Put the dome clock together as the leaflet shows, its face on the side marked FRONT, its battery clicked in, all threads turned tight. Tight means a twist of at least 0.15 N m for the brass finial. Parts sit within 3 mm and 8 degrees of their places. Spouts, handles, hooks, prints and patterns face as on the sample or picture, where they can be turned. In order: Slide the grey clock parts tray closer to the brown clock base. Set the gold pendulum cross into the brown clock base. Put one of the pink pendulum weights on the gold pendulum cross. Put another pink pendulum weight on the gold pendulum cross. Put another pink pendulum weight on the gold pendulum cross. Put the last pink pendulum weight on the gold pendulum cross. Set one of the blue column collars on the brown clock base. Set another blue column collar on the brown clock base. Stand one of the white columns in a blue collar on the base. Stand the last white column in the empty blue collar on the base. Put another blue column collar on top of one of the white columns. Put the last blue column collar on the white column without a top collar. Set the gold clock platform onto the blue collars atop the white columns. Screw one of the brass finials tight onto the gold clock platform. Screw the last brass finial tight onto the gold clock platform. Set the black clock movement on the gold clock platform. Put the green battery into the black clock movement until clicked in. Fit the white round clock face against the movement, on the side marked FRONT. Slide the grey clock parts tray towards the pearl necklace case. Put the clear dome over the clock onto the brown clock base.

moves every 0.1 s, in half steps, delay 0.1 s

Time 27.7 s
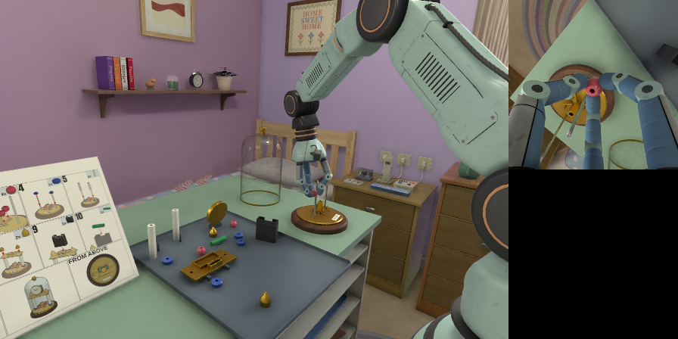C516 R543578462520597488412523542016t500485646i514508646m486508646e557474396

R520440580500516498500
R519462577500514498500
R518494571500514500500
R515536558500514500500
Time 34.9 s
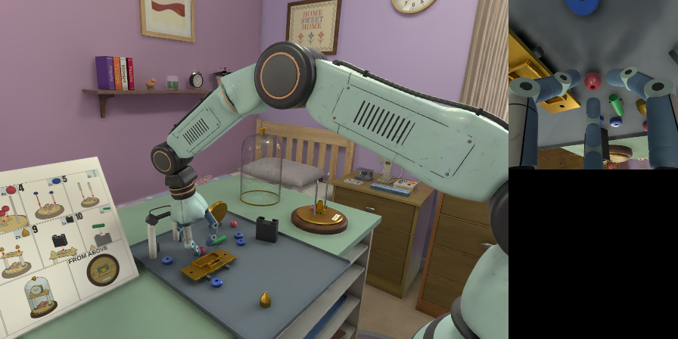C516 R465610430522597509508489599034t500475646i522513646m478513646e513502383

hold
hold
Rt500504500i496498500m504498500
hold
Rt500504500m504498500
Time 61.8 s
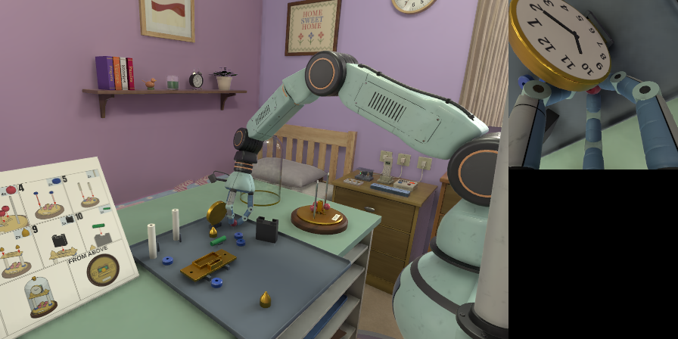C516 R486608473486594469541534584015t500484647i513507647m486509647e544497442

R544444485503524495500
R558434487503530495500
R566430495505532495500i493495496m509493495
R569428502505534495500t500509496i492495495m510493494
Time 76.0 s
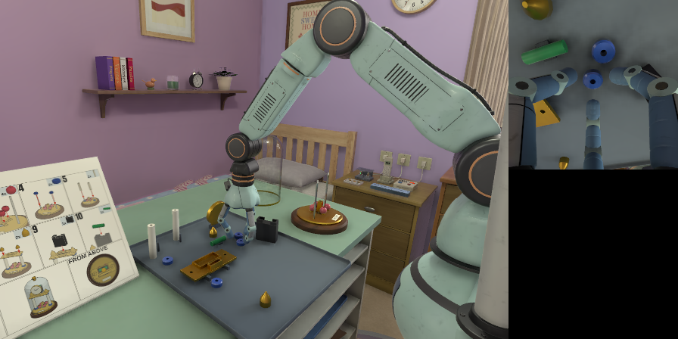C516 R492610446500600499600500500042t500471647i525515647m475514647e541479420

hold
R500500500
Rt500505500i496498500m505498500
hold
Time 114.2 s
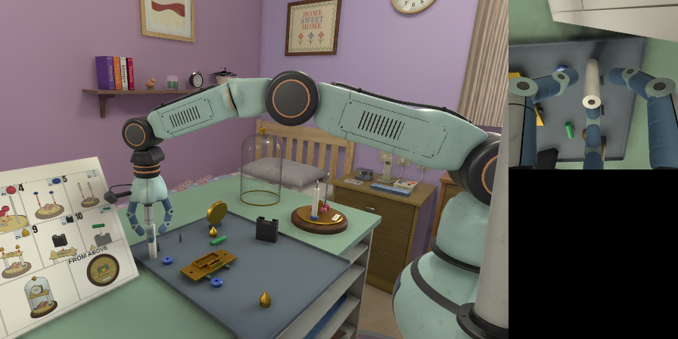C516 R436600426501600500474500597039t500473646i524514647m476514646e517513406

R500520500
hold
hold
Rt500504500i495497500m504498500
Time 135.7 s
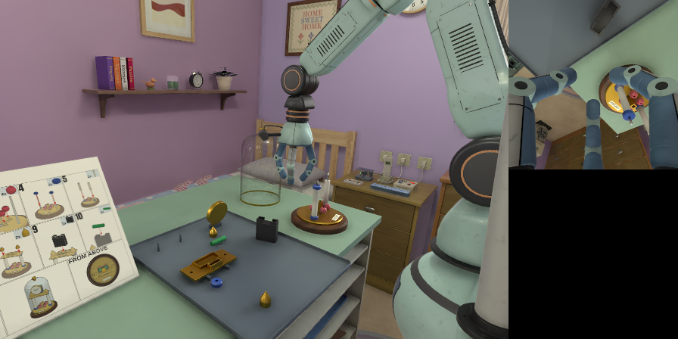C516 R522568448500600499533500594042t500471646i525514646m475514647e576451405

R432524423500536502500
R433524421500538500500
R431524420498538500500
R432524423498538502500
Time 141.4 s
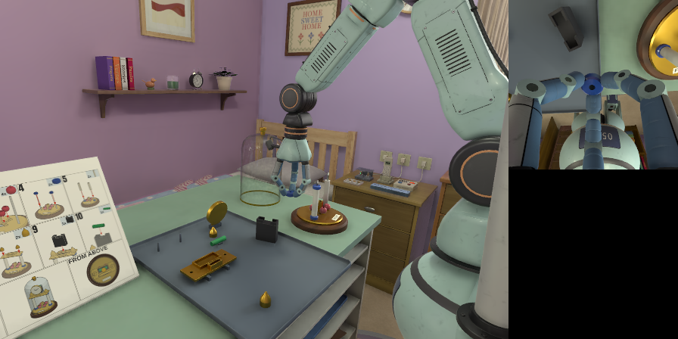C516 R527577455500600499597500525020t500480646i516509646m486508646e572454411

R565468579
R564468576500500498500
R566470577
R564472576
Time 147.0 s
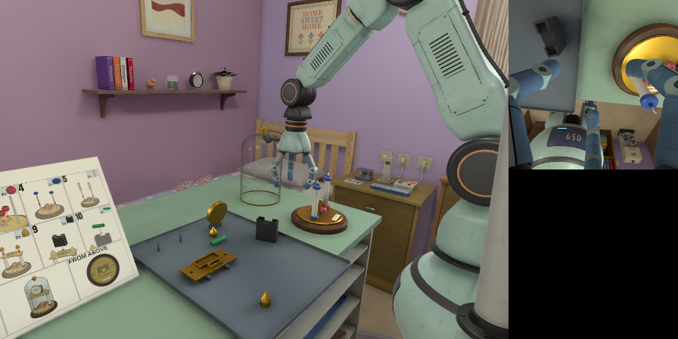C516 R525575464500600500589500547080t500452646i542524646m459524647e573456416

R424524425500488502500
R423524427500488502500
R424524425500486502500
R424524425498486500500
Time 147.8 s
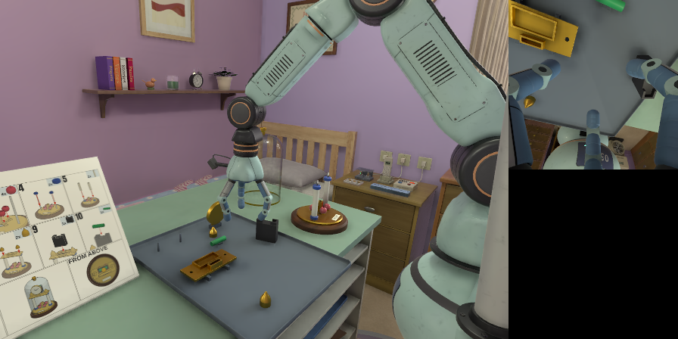C516 R491586431500600500578500563080t500452646i542524646m459524647e553463408

R425530427500486502500
R429536430500488502500
R434544435500488502500
R444548446500488500500
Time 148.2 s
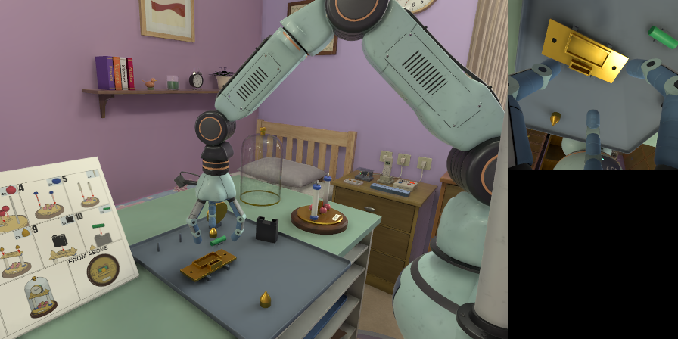C516 R473595414500600500570500572080t500452646i542524646m459524647e538474401

R464544466500492500500
R483536484500496502500
R493520494
R500506498498498502500
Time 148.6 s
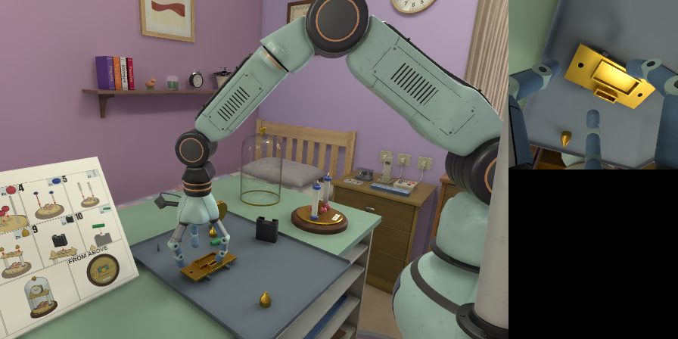C516 R468603409500600501567500574080t500452646i542524646m459524647e532480399

hold
R500500502500500500500
hold
R500500500
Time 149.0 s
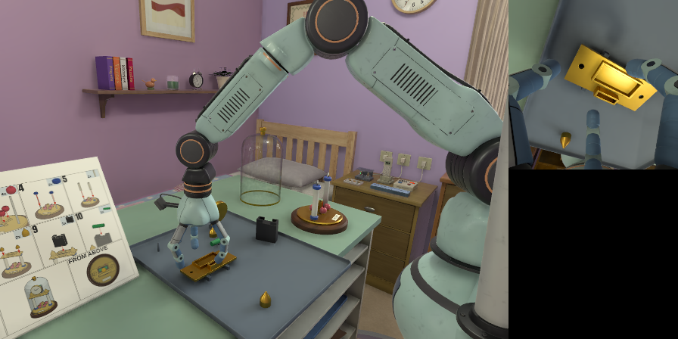C516 R468603409500600500566500575080t500452646i542524646m459524647e532480399

R500502500
R500516502
R500532502
R500538502
R500534500500500498500
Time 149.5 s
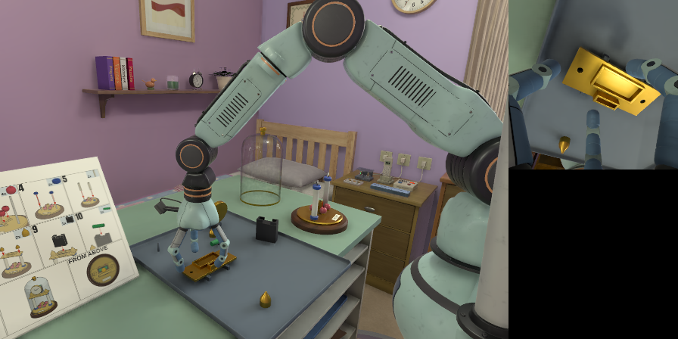C516 R468606409500600500566500575080t500452646i542524646m459524647e530482399

R500520500
hold
hold
Rt500505500i496497500m504498500
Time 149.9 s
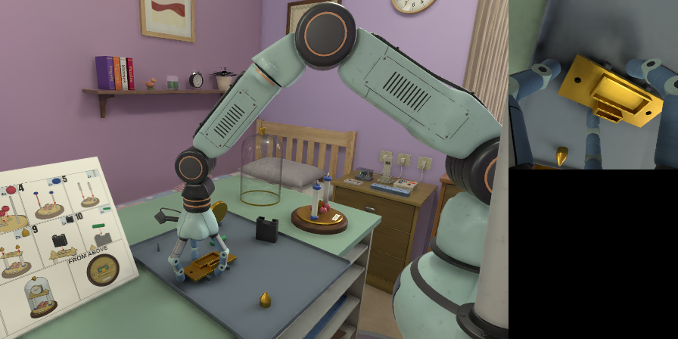C516 R468611409501600500566499575080t500452646i542524646m459524647e528485400

hold
Rt500505500i496498500m504498500
Rt500505500i496498500m504498500
Rt500505500i496498500m504497500
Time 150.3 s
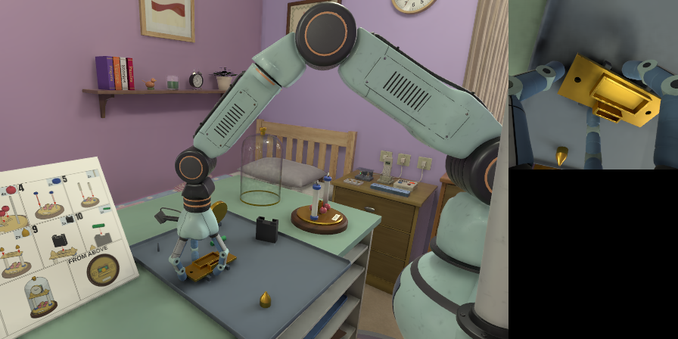C516 R468611409501600500566500575071t500457646i538522646m462522647e528485400

Rt500505500i496498500m504497500
Rt500505500i496498500m500500499
Rt500499500i496498500m499501500
Rt500502499m504498499
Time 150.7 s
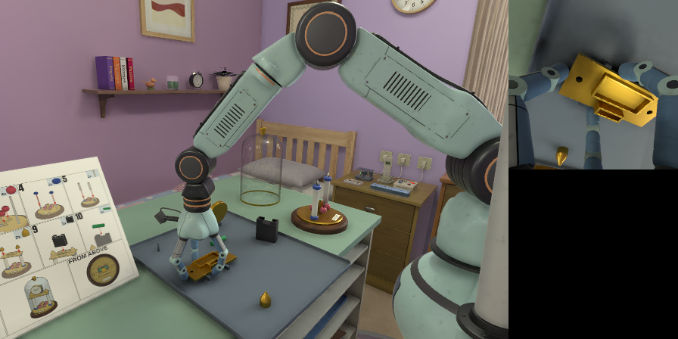C516 R468611409501600500566500575063t500462647i534520646m464520646e528485400

Rt500507498i491495497m513493497
Rt500514497i484491495m519490495
Rt500515496i482490494m520489494
hold
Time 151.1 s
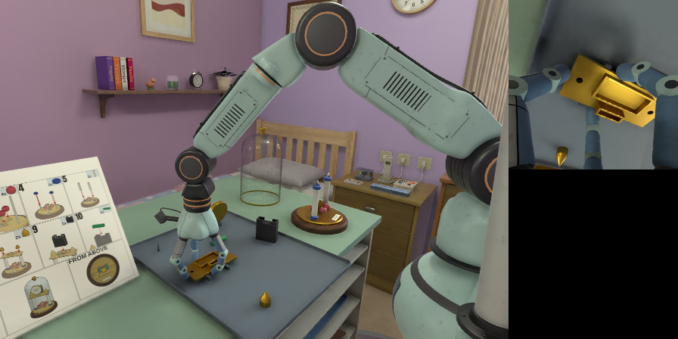C516 R468611409501600500566500575059t500464646i533518646m466519646e528485400

Rt500511497i481492495m519491495
Ri481493494
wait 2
R500484500m520493494
R504466501
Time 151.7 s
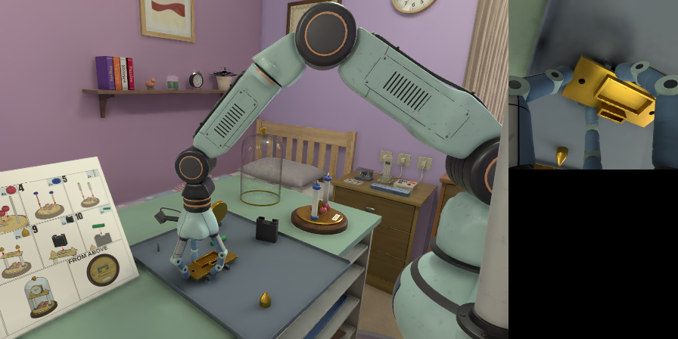C516 R468611409501600500566499575056t500466646i532517646m466518646e529484400

R517446506t500511497i482492495m520491494
R532432513500498500500t500506498m519492494
R548426524500496500500i482493494
R560432537500496500500
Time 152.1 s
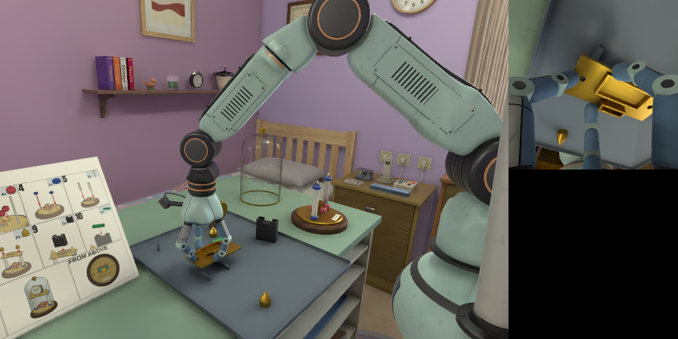C516 R472600410500600500566500575047t500473644i530514646m469515646e534477400

R570444549500496500500
R575452554500496498500
R576462559500496498500
R575470560500496498500t500507499i489495497m511495497
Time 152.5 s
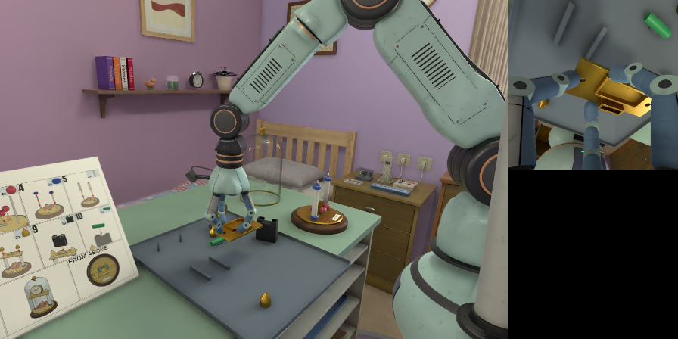C516 R488586422499600500563500577024t500478642i517509641m483509642e552463404

R575474562500496498500t500507499i493497499m506497499
R561480549t500495505i506504507m494504507
R530490524t500495505i506504507m494504507
R505498505t500497504i505503505m496503505
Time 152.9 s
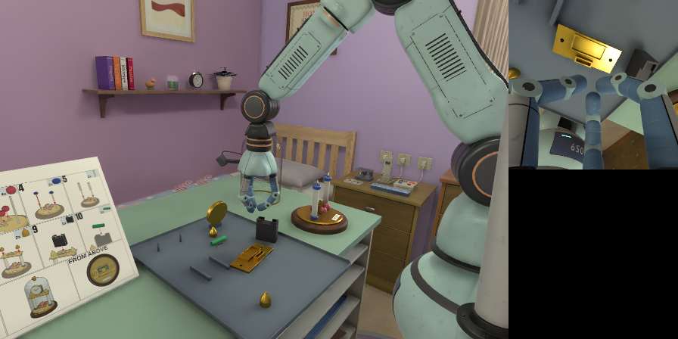C516 R503581433499600500562501579018t500480644i514508643m486508644e560458406

Rt500503501i499499501m502499501
R500500500500500500500t500505500i496498500m504497500
Rt500505500i496498500m504497500
Rt500505500i496498500m504497500
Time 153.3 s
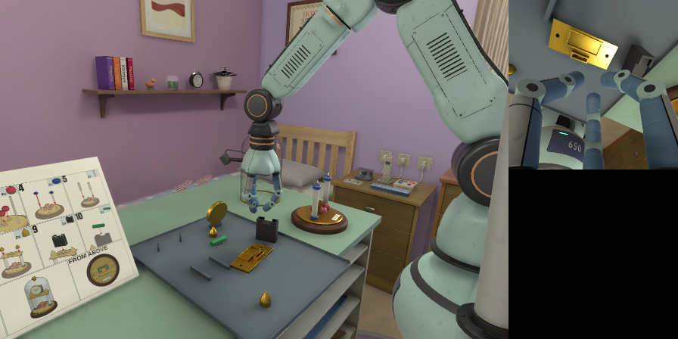C516 R503581433500600500562500579020t500481646i515509646m485509647e560458406

Rt500505500i496498500m505497500
Rt500505500i496498500m505498500
Rt500505500i496498500m505497500
Rt500505500i496497500m505497500
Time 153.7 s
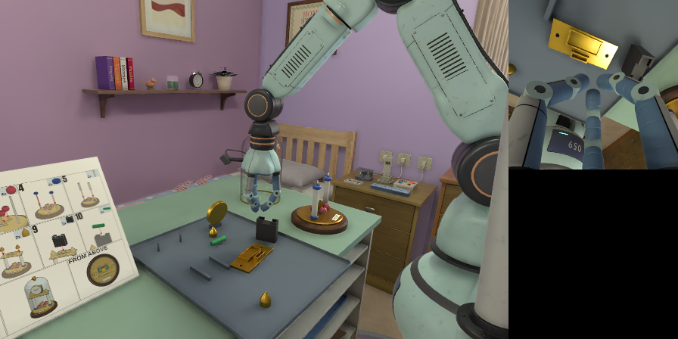C516 R503581433500600500562500579009t500487647i511506647m490505647e560458406

Rt500505500i496497500m505497500
Rt500501500i501500500m499500500
R500496500t500485500i513507500m486508499
R500492500500502500500t500476500i523513500m476514499
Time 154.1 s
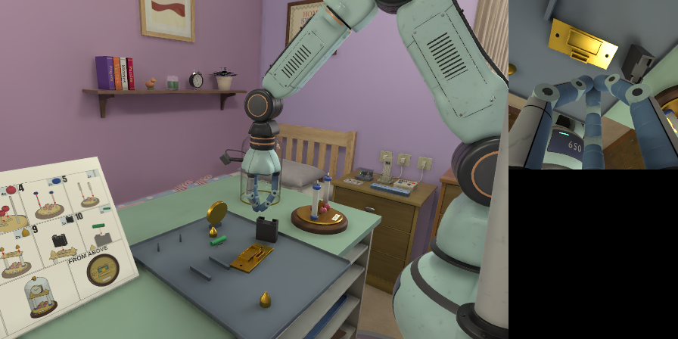C516 R503581433500600500562500579001t500491647i508504647m493504648e560458406

R500486500500506500500t500465500i531518500m467519500
R498482500500508500500t500471500i526516500m473516500
R496482497500508500500t500481499
R495488495500506500500i508505499m492505499
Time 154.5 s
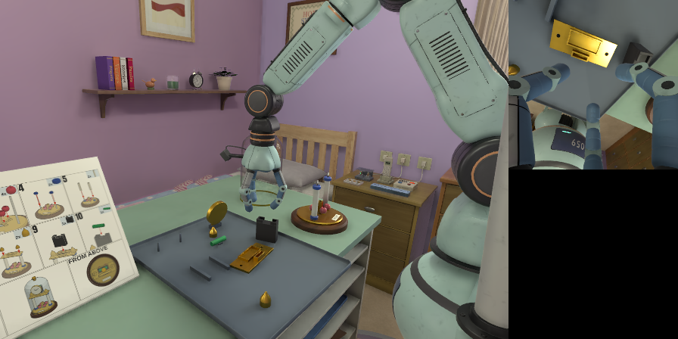C516 R503578433500600500564500576067t500458647i536520647m464520647e562457406

R493498494500506500500
R491510492500506500500
R489518492500508500500
R489522492500510500500
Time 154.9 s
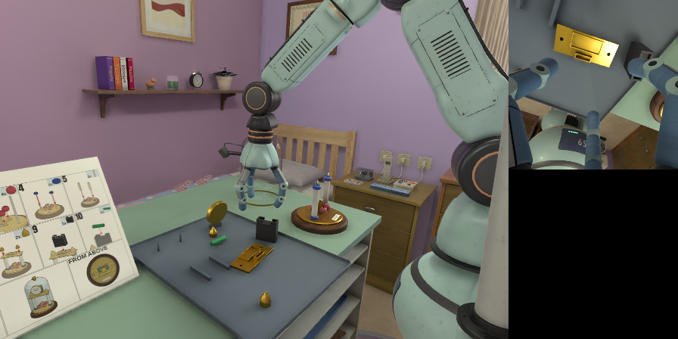C516 R501578432500600500569500573085t500449646i543525646m456525647e560458405

R489528492500512500500
R491536492500512500500
R493542494500514500500
R496544497500516500500
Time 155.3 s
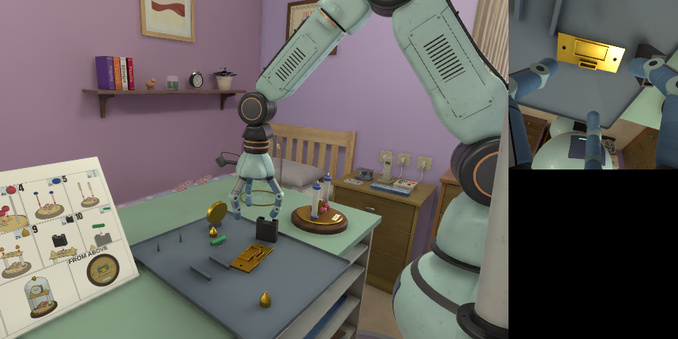C516 R499585430500600500575500566085t500449646i544525646m456525647e555461406

R498546500500516500500
R498546500500516500500
R498542500500514500500
R498536498500512502500
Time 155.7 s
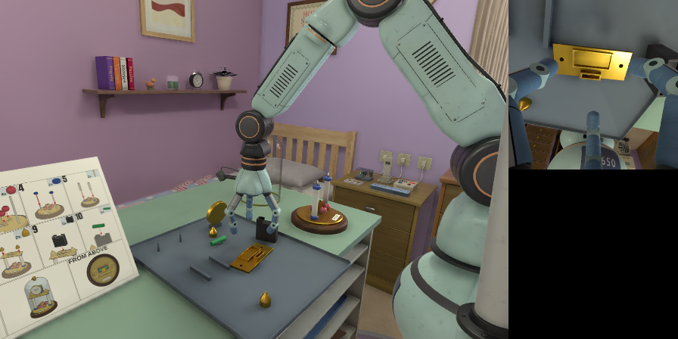C516 R498595430500600500583500556085t500449646i544525646m456525647e550466409

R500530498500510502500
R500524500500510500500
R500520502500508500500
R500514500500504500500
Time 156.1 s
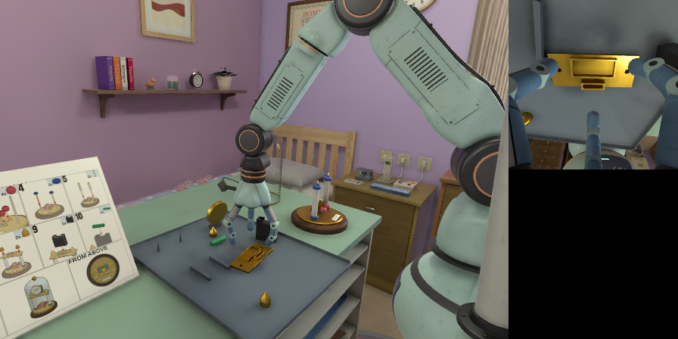C516 R498601430500600500586500550085t500449646i544525646m456525647e547468410

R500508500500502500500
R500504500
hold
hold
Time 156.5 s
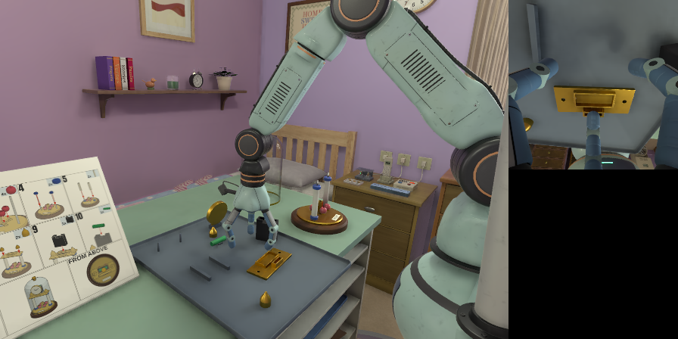C516 R498603430500600500587500548085t500449646i544525646m456525647e546469411

R509488496
R518476491500502500500
R525474487502504500500
R530480484500504500500
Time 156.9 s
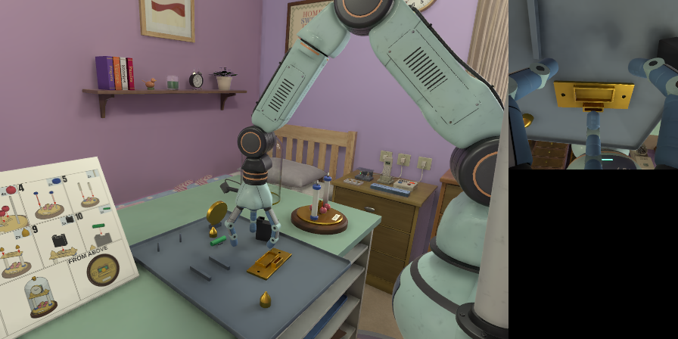C516 R500601429500600500588500548085t500449646i544525646m456525647e548467410

R530494482500504500500
R528512483
R523524486500502498500
R520524492
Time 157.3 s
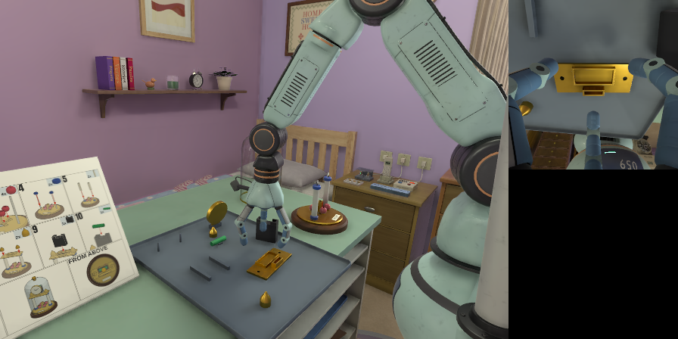C516 R507599425500600500589500546085t500449646i544525646m456525647e552463407

R513516495500502500500
hold
R500500500
hold
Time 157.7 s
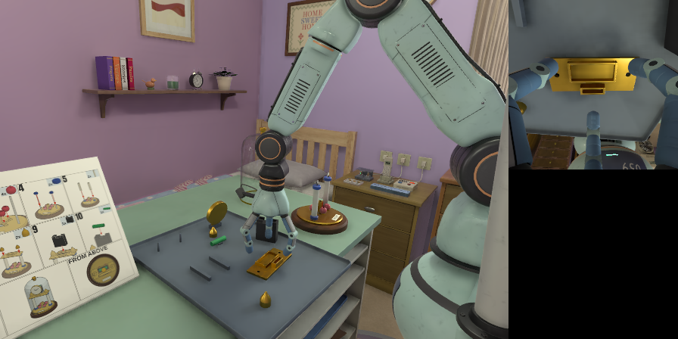C516 R510603424500600501590500544085t500449646i544525646m456525647e551464408

R500502500
R500516502498500500500
R498532502
R498538502498500498500
R498534500
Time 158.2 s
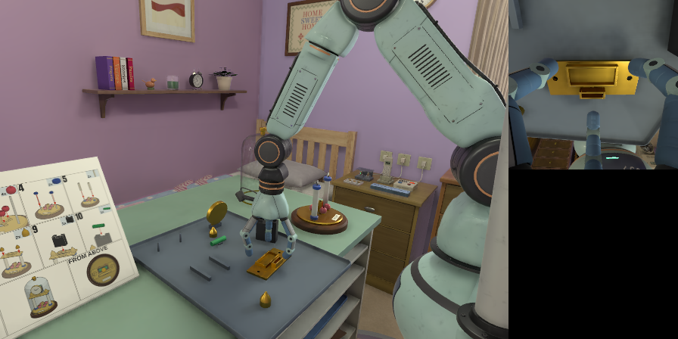C516 R509606424500600500590500544085t500449646i544525646m456525647e549467409

R500522500
hold
hold
Rt500506500i495497500m505497500
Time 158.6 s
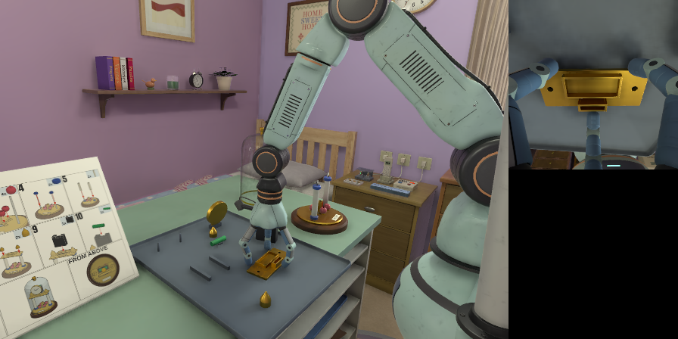C516 R509611424501600499590499544085t500449646i544525646m456525647e545470411

Rt500512500i490494500m510494500
Rt500512500i490494500m510494500
Rt500504500i497498500m503498500
Rt500502499i495498499m506497499
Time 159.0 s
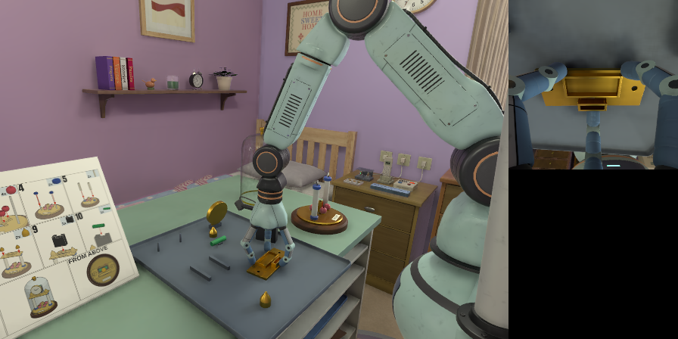C516 R509611424501600499590499544068t500460647i536520647m463522647e545470410

Rt500508498i488495497m514492497
Rt500513497i482491495m520488494
hold
Rt500514497i484493496m522487494
hold
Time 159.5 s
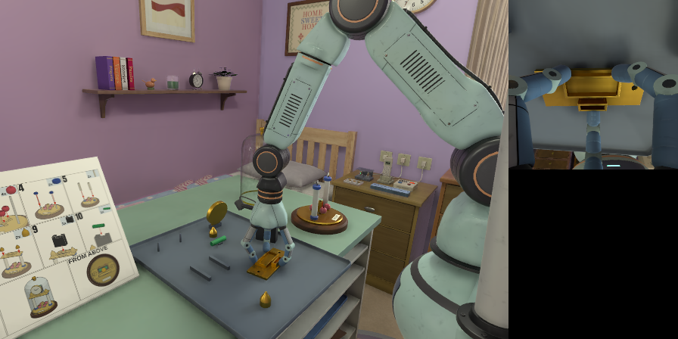C516 R509611424501600500590499544056t500465645i529513644m464521647e546470410

Rt500508498
Ri490501498m520487494
R500496500t500506499i492502499m519488495
R500490500t500505499i493504499m517489495
